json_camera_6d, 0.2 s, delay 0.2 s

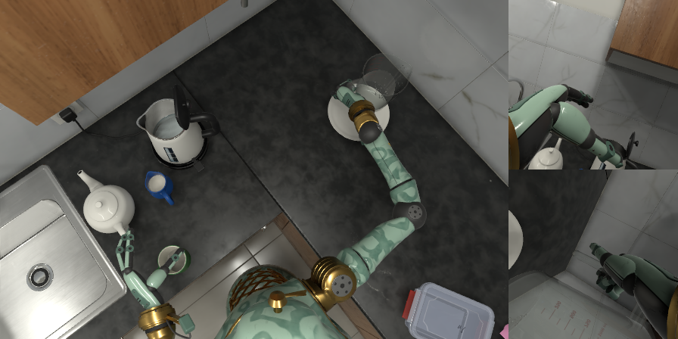R 279 -243 1069, 47 -67 58, -87 -46 17, 0, tips 55 80 67, 19 38 52, 4 39 47. L -187 139 723, 25 -81 52, 90 39 18, 81, tips 13 10 103, 18 -89 104, 3 -89 105. Camera 1191, 0 -24 -97
{"right": {"position": [0.279, -0.243, 1.069], "rotation": [-0.158, 0.585, 0.796, -0.870, -0.463, 0.167], "gripper": 0.000, "thumb": [0.055, 0.080, 0.067], "index": [0.019, 0.038, 0.052], "middle": [0.004, 0.039, 0.047]}, "left": {"position": [-0.187, 0.139, 0.723], "rotation": [0.349, -0.430, -0.833, 0.904, 0.390, 0.177], "gripper": 0.081, "thumb": [0.013, 0.010, 0.103], "index": [0.018, -0.089, 0.104], "middle": [0.003, -0.089, 0.105]}}

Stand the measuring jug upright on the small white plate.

{"right": {"position": [0.278, -0.233, 1.106], "rotation": [-0.154, 0.586, 0.796, -0.871, -0.461, 0.171], "gripper": 0.000, "thumb": [0.054, 0.080, 0.067], "index": [0.019, 0.039, 0.048], "middle": [0.004, 0.042, 0.044]}, "left": {"position": [-0.187, 0.148, 0.761], "rotation": [0.349, -0.429, -0.833, 0.904, 0.390, 0.177], "gripper": 0.081, "thumb": [0.013, 0.010, 0.103], "index": [0.018, -0.089, 0.104], "middle": [0.003, -0.089, 0.105]}}
